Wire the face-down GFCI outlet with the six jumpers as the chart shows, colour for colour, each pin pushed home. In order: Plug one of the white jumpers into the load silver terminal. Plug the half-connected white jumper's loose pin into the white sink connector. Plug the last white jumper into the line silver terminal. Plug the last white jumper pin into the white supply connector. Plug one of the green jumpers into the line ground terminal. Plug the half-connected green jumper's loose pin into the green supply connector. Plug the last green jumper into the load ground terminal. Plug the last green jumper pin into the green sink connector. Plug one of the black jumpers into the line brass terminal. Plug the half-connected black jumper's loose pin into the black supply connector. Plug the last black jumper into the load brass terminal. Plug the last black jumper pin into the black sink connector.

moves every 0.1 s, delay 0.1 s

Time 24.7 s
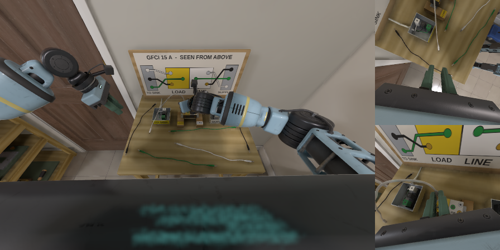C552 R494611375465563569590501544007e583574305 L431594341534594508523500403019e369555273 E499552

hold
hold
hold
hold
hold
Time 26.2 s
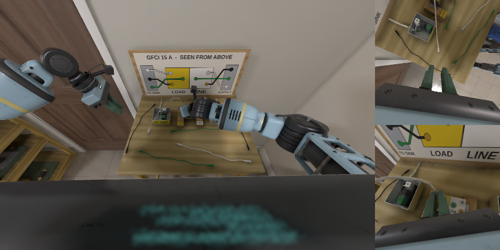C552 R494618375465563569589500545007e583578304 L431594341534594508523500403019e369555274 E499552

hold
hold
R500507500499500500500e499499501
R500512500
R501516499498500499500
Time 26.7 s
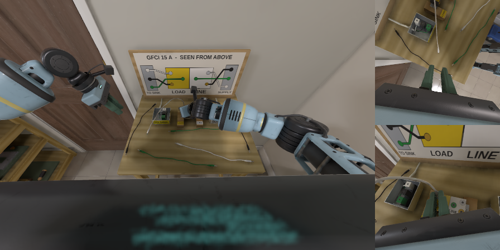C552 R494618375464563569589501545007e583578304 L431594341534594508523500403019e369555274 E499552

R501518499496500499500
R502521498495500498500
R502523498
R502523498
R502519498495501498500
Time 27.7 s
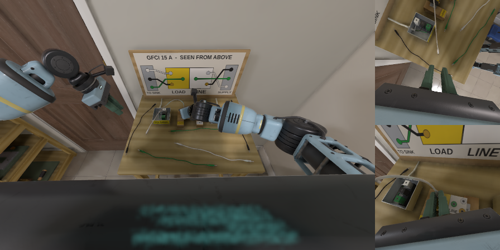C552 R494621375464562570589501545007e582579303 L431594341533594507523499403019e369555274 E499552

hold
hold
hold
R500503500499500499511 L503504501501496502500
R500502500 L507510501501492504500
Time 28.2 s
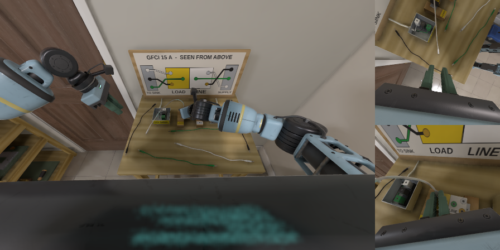C552 R494621375465563569589501545009e582579303 L431593341533594508524500403019e369555274 E499552

L513517500502488506500
R501499499 L517523500503486507500
R503499495 L519527501503486507500
R506496491 L519528501502485507500
R514492485 L518528501503485508500
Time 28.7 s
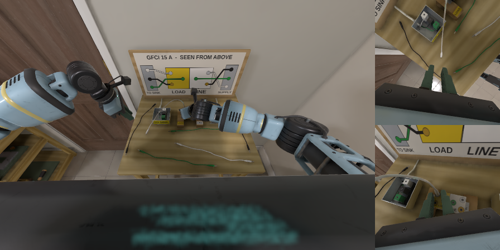C552 R494620373465564568589500545018e583578303 L439604341518597519545509411019e372558277 E499552

R523489480e529493493 L517528501503485508500
R533486476498496498500e540485490 L517529500503485507500
R540484476497491496500e546477487 L515528500503485507500
R546483478495487494500e550469484 L511527500503485508500
R547485479493484493500e547466482 L508524501503486507500
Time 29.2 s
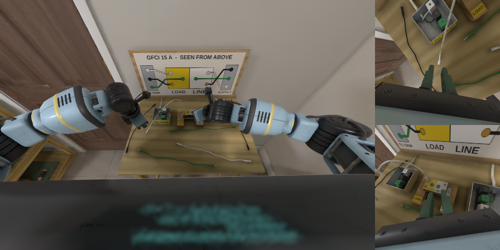C552 R511613362462567564585498553018e600572299 L447620342498596526566521428019e382565285 E499552

R548484482493483492500e543465479 L504517501502488506500
R549485483493483492500e538466477 L501511500501491505500
R549484484493483492500 L500505500501495502500
R551486485493482492500
R551485487494482492500 L500500500500500500500
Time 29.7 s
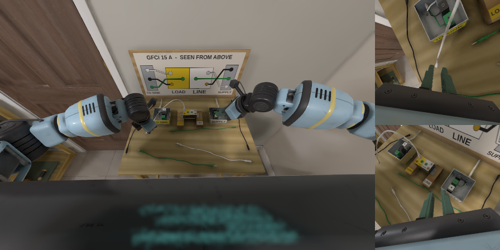C552 R537605352457580542565494576018e623555287 L449626342485595528575529441019e389570289 E499552

R552485487493483492500 L500500500
R551485488493483492500
R551486489493483492500
R546488490493483492500
R539489492494484493500
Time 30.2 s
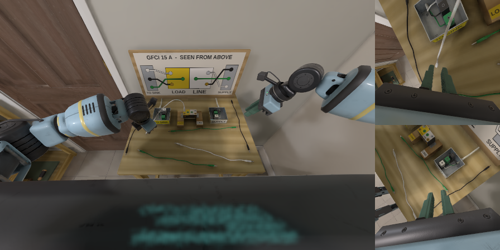C552 R567596345461590517534497594018e634547274 L449626342485595528575529440019e389570289 E499552

R528492495495486494500e500492500
R517496497496490495500
R508498499497495497500
hold
R500500500
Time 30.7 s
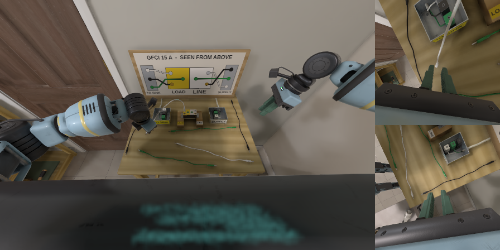C552 R576594344466594506519501598018e634545274 L449626342485595528575529440019e390570289 E499552

hold
L499501499
L495509498501500498500
L491517497503499495500
L492519500504499494500
L496517504504499495500
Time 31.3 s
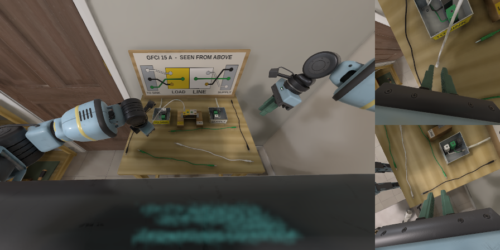C552 R576594344466594506519501598018e634545274 L446631341489595530576528442019e387571286 E499552

L499512506
L501507505
L502503503500500499500
hold
hold
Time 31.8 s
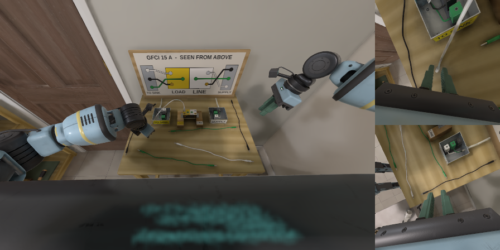C552 R576594344466594506519500598018e634545274 L446636343492594533578526443019e385574284 E499552

L500500500500500500482
hold
hold
hold
hold
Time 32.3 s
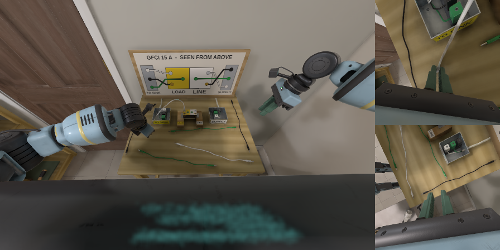C552 R576594344466594506519500598018e634545274 L446636343492594533578526443007e385574284 E499552

hold
L500491500502502496500
L501481502504505492500
L502468507506506488500e480485489
L505460514507507485500
L509464525507508484500
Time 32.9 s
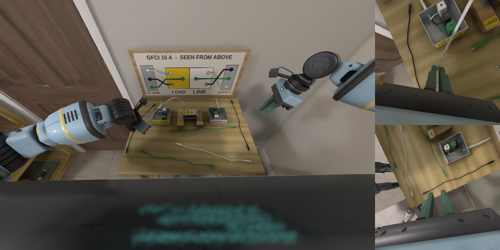C552 R576594344466594506519501598018e634545274 L447625345508592539577520439007e380571281 E499552

L513472536507508484500
L516483542507508484500
L518489544508508484500
L521494543508507484500
L524498539507507484500
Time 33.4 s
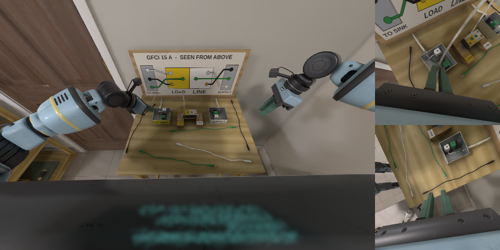C552 R576594344466594506519500598018e634545274 L455614366540578547571506430007e380569282 E499552

L523503530506506487500
R500500500500499500500 L520506521505504490500
L514508512503502494500e512507506
L507508505
L503505501
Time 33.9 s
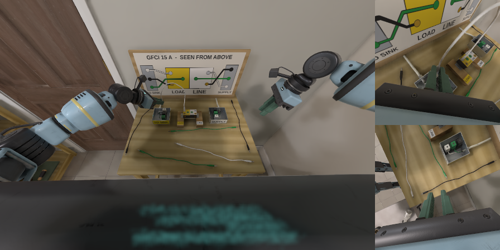C552 R576594344466594506518500598018e634545274 L465616379557565550566500425007e390575287 E499552

hold
hold
L499507500
L499513501
L500515501
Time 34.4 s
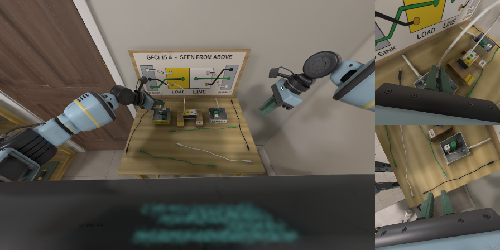C552 R576594344466594506518500598018e634545274 L465620379557565550566499425007e391577287 E499552

L500512500
L500509500
L500507500
L501505500
L500504500
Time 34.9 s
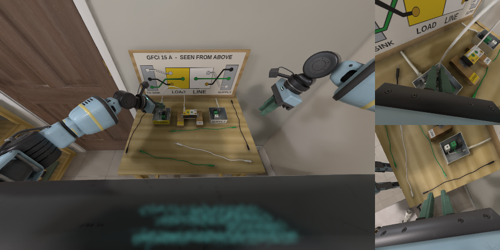C552 R576594344466594506518500598018e634545274 L465624379557565550566500425007e392579287 E499552

hold
L500503500
hold
hold
L500508500499500501500
L500513500
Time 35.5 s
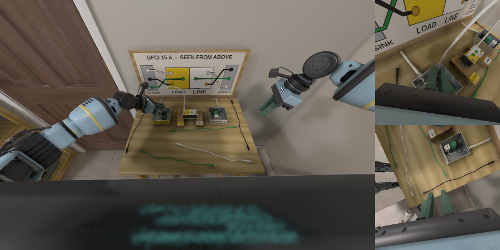C552 R576594344466594506518500598018e634545275 L465625379557565550566500425007e392579287 E499552

L500517500498500502500
L500518500
L500522499497500503500
L499524499496500504500
L499524499
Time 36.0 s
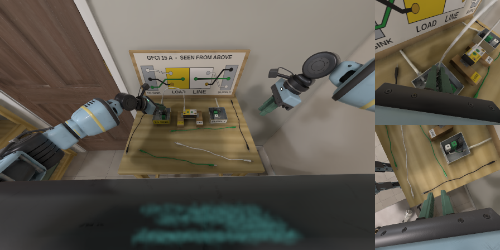C552 R576594344466594506518500598018e634545276 L465626380557565550566500425007e393580288 E499552

hold
hold
L500512500497500502500
L500506501498500501500
L500504501
hold
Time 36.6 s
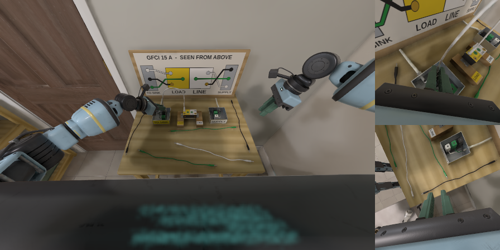C552 R576594344466594506518501598018e634545275 L465627379557565550566500425007e393580287 E499552

L500504501499500501500
hold
L500504501500500501511
L500503501
L500501501
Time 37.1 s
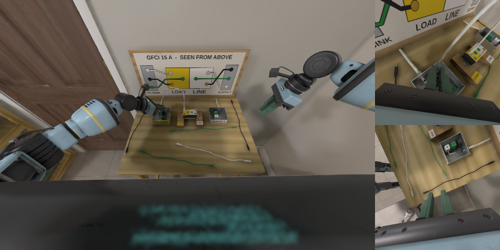C552 R576594344466594506518500598018e634544275 L465627379557566549566500425011e393580287 E499552

hold
L500499499
L498500498
L496499496
L493497492
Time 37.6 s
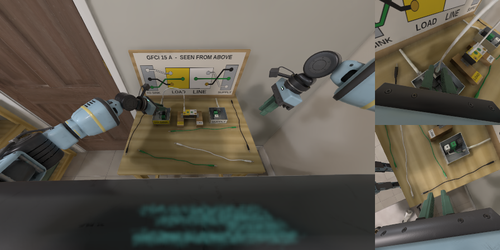C552 R576594344466594506518500598018e634544274 L465627379557566550566500425018e393580287 E499552

L490495487499501500500
L490493482498502504500
L491492478498504509500e484485496
L495492476497507513500
L500493475496508516500
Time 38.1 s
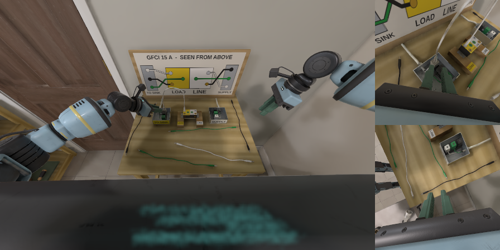C552 R576594344466594506518500598018e634544274 L460623371554570547563503423018e386576283 E499552

L505494475496508517500
L509496474496508517500
L512497475495509517500
L514497478495508517500
L517498478496508518500
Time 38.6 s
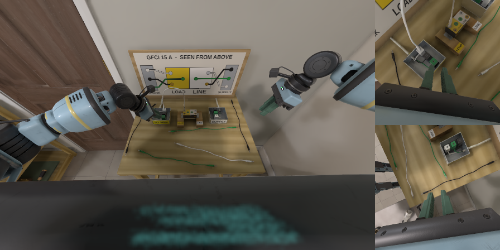C552 R576594344466594506518500598018e634544274 L463620357536587534548514413018e386569287 E499552

L518499479496509518500
L518499480496509517500
L519499481496508516500
L520500481496508517500e533488520
L520501481496508517500
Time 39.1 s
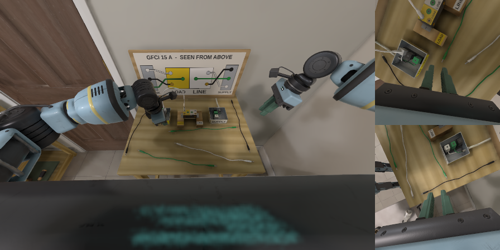C552 R576594344466594506518500598018e634544274 L473619346510597523527519406018e399564297 E499552

L520501481496508517500
L519503481495508517500
L520503481495508517500
L520504482496508517500
L520507482496509517500
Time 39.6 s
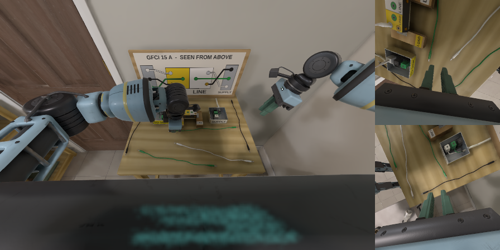C552 R576594344466594506518500598018e634544274 L483619336482597515507517402018e419559306 E499552

L518510483496508517500e545494504
L517513483496508517500e548488503
L515516486496508517500e549488500
L511519490496508517500e545498496
L507518494496508516500
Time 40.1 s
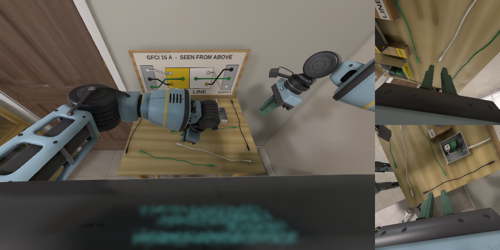C552 R576594344466594506518501598018e634545274 L493625327454588513487508401018e445556308 E499552

L503514496497507513500
L501509498498505510500
L500504500499503506500
hold
hold
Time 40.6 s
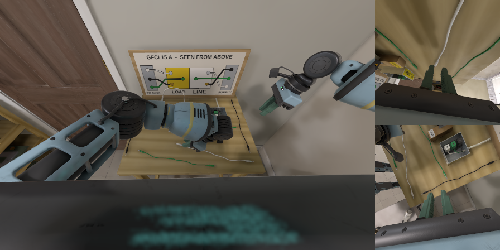C552 R576594344466594506518500598018e634544274 L495631325437576515475499403018e459559305 E499552

L491504503500502499500
L482508506500503499500
L482513507500503500500
L488515505500503500500
L494513502
